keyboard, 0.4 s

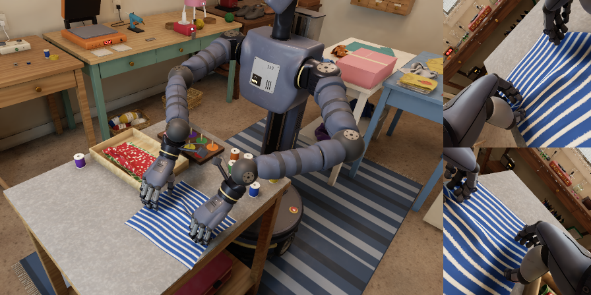R -133 719 692, -1 100 0, -49 0 -87, 59, tips 15 10 124, 21 84 126, 4 84 126, -12 84 122, -27 87 110. L 2 730 581, -1 100 -1, 82 2 57, 18, tips 15 -33 123, 21 -65 125, 4 -67 125, -13 -61 122, -28 -63 109. Base. Camera 1525, 4 59 81, 100 -7 0

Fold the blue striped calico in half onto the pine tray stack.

R> f9 L> z3
